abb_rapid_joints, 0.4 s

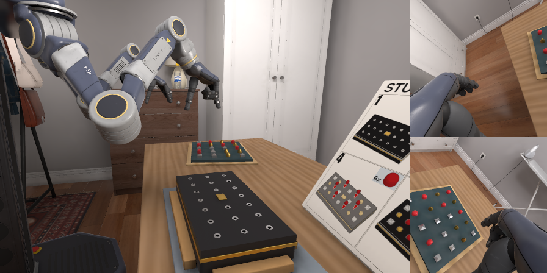R joints 60 55 -51 112 44 -99 20, 492 -310 194, 0 -1 -100, 100 0 0, 72, tips 15 -12 123, 15 105 124, 6 44 75, -10 40 70, -22 39 62. L joints -60 55 53 114 -43 -99 -21, 487 89 195, 0 -1 -100, -100 0 0, 96, tips 15 12 123, 21 -106 124, 4 -106 125, -13 -107 122, -28 -104 102. Torso joints 454. Base. Camera 108 -942 248, 51 83 -21, 85 -52 0
T_ROB_R: MoveAbsJ [59.7,55.4,-51.0,111.9,44.3,-99.5,19.6], vmax, fine, tool0;
T_ROB_R: g_MoveTo 71.8;
T_ROB_R: Set_thumb [15.2,-12.2,123.0];
T_ROB_R: Set_index [15.2,105.4,123.7];
T_ROB_R: Set_middle [5.9,43.7,74.9];
T_ROB_R: Set_ring [-9.7,39.6,70.1];
T_ROB_R: Set_little [-21.7,38.6,62.4];
T_ROB_L: MoveAbsJ [-60.2,54.8,53.1,113.9,-43.4,-99.2,-21.5], vmax, fine, tool0;
T_ROB_L: g_MoveTo 96.0;
T_ROB_L: Set_thumb [15.1,12.0,123.1];
T_ROB_L: Set_index [21.1,-105.7,124.2];
T_ROB_L: Set_middle [4.0,-106.2,125.3];
T_ROB_L: Set_ring [-12.5,-106.9,121.5];
T_ROB_L: Set_little [-28.1,-104.4,102.2];
Set_torso [454.4];
Set_base [0.0,0.0,0.0];

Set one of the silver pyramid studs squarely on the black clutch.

T_ROB_R: MoveAbsJ [59.9,54.0,-52.0,111.6,42.9,-98.3,19.1], vmax, fine, tool0;
T_ROB_R: g_MoveTo 53.6;
T_ROB_R: Set_thumb [15.1,-1.1,124.5];
T_ROB_R: Set_index [15.2,88.1,122.4];
T_ROB_R: Set_middle [6.0,43.6,74.9];
T_ROB_R: Set_ring [-9.7,40.7,66.1];
T_ROB_R: Set_little [-21.5,39.2,59.9];
T_ROB_L: MoveAbsJ [-60.2,54.2,53.5,115.6,-43.1,-100.1,-22.5], vmax, fine, tool0;
Set_base [-0.1,0.3,0.0];
